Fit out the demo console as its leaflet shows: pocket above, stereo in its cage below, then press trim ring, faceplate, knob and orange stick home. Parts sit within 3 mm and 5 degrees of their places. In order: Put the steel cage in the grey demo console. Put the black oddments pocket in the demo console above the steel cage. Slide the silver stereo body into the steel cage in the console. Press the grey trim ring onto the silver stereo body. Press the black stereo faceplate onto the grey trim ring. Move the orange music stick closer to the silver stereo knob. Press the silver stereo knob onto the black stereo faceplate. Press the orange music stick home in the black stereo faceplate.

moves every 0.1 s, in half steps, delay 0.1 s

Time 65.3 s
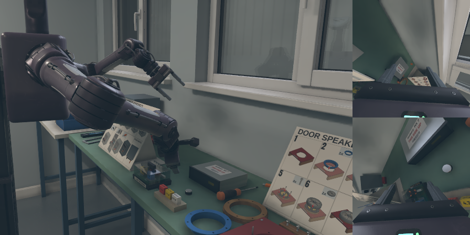C512 R507599514515566574520571433086e461527400 L507546579572569493566429478080e400526622

R573504485476476476504 L550572415539546513500
R573502491475476478500 L545578419535542512500
R570500497477478480500 L541584425531540512500
R566498500477478482500 L537590430527538512500
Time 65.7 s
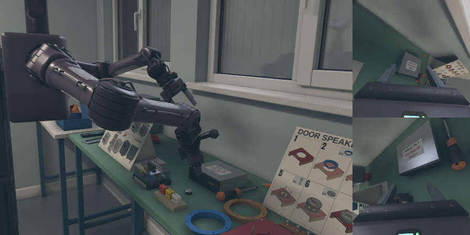C512 R523601511514575564544553427080e468530408 L518564561562578492559448438080e417525609

R564496502479478485500 L532594434523536510500
R558494506481480487500 L526592442519530509500
R550494507483482491500 L519584453514524507500
R542492509486484493500 L515574461512522507500
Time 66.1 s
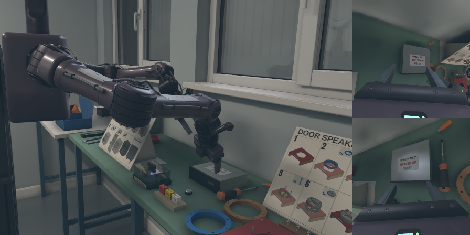C512 R537600512512583555560538429080e477529420 L525584548553584491545464418080e426528597

R536492508488486493500 L512570465510518507500
R534494506488488493500 L510562469508514505500
R530494506490490495500 L506550476506512504500
R518496505494494498500 L503530486504508502500
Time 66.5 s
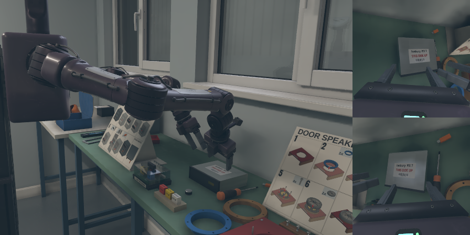C512 R545599513510587549568530433080e482527430 L528598541548587491535472411080e431530587

hold
hold
hold
hold
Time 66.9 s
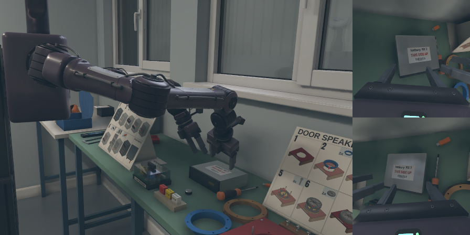C512 R546599514510587548569529433080e483527432 L529599541548587491534472410080e431530586

hold
L496500502
R496498504 L494502504
hold
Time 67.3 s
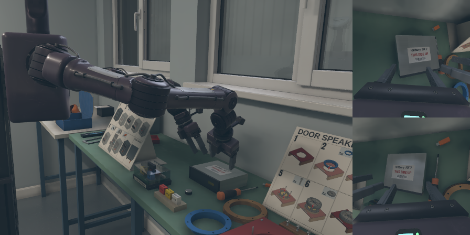C512 R546599514510587548569529433080e483527432 L529600541548587491534472410080e431531586

hold
R496498502
hold
R496500502
R502514506 L504512504
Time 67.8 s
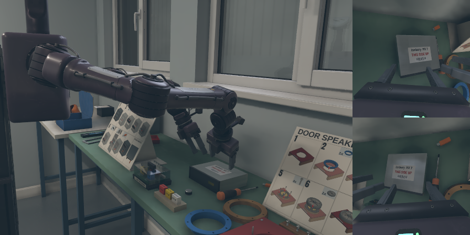C512 R546599514510587548569529433080e483527432 L528600541548587491534472410080e431531586

R509532513498500500500 L516530507
R511542517 L520540507
R511542517 L516538505500502500500
R503540510500500498500 L508534503
